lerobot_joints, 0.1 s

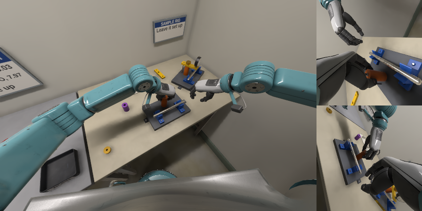R joints 79 74 -78 131 65 -47 6, 451 -226 926, 20 -6 -98, 60 80 7, 26, tips 15 26 125, 22 67 126, 4 66 126. L joints 67 12 -68 97 49 -67 -12, 494 -76 886, 30 4 -95, -15 99 0, 23, tips 14 -27 124, 21 -66 125, 4 -64 125. Torso joints 265. Base. Head -6 55. Camera 157 -8 1309, 57 -6 -82, -10 -99 0
{"right_j1.pos": 78.6, "right_j2.pos": 73.9, "right_j3.pos": -78.3, "right_j4.pos": 130.6, "right_j5.pos": 65.2, "right_j6.pos": -47.1, "right_j7.pos": 5.8, "right_grip.pos": 27, "right_thumb_x.pos": 14.8, "right_thumb_y.pos": 26.4, "right_thumb_z.pos": 124.5, "right_index_x.pos": 21.8, "right_index_y.pos": 67.4, "right_index_z.pos": 126.1, "right_middle_x.pos": 4.4, "right_middle_y.pos": 66.4, "right_middle_z.pos": 125.8, "left_j1.pos": 67.4, "left_j2.pos": 11.9, "left_j3.pos": -68.4, "left_j4.pos": 97.1, "left_j5.pos": 48.8, "left_j6.pos": -66.6, "left_j7.pos": -12.0, "left_grip.pos": 24, "left_thumb_x.pos": 14.4, "left_thumb_y.pos": -27.1, "left_thumb_z.pos": 124.0, "left_index_x.pos": 21.1, "left_index_y.pos": -65.8, "left_index_z.pos": 125.4, "left_middle_x.pos": 3.6, "left_middle_y.pos": -64.0, "left_middle_z.pos": 124.7, "t1.pos": 265.1, "forward.pos": 0.0, "left.pos": 0.0, "turn_left.pos": 0.0, "pan.pos": -6.0, "tilt.pos": 54.7}

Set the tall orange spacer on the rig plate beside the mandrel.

{"right_j1.pos": 78.6, "right_j2.pos": 73.9, "right_j3.pos": -78.3, "right_j4.pos": 130.6, "right_j5.pos": 65.2, "right_j6.pos": -47.1, "right_j7.pos": 5.9, "right_grip.pos": 27, "right_thumb_x.pos": 14.7, "right_thumb_y.pos": 26.6, "right_thumb_z.pos": 124.5, "right_index_x.pos": 22.3, "right_index_y.pos": 67.2, "right_index_z.pos": 126.1, "right_middle_x.pos": 4.4, "right_middle_y.pos": 66.5, "right_middle_z.pos": 125.8, "left_j1.pos": 66.7, "left_j2.pos": 12.0, "left_j3.pos": -68.8, "left_j4.pos": 96.6, "left_j5.pos": 48.2, "left_j6.pos": -65.6, "left_j7.pos": -12.4, "left_grip.pos": 9, "left_thumb_x.pos": 16.4, "left_thumb_y.pos": -44.8, "left_thumb_z.pos": 119.0, "left_index_x.pos": 20.3, "left_index_y.pos": -52.7, "left_index_z.pos": 121.4, "left_middle_x.pos": 4.1, "left_middle_y.pos": -59.7, "left_middle_z.pos": 123.2, "t1.pos": 265.2, "forward.pos": 0.0, "left.pos": 0.0, "turn_left.pos": 0.0, "pan.pos": -6.0, "tilt.pos": 54.7}
